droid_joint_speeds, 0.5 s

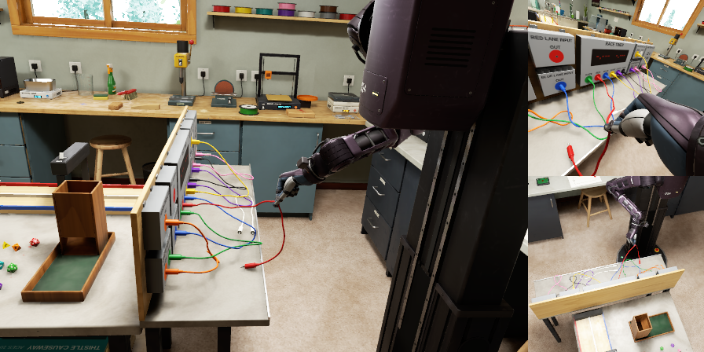R joints -47 30 -13 132 -34 -65 116, 229 -241 171, 38 18 -91, 44 -90 0, 0, tips 22 42 104, 14 41 105, 5 37 57, -8 34 51, -18 34 46. Torso joints 880. Base. Camera 355 652 611, -9 -92 -38, -100 7 6

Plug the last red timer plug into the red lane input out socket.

[0.02, -0.02, 0.02, -0.09, 0.00, 0.04, 0.03, 1.00, 0.000, 0.000, 0.000, 0.000, 0.000, 0.000, 0.000, 0.000, 0.000, 0.000, 0.000, 0.000, 0.000, 0.000, 0.000, 0.000, 0.000, 0.000, 0.000]
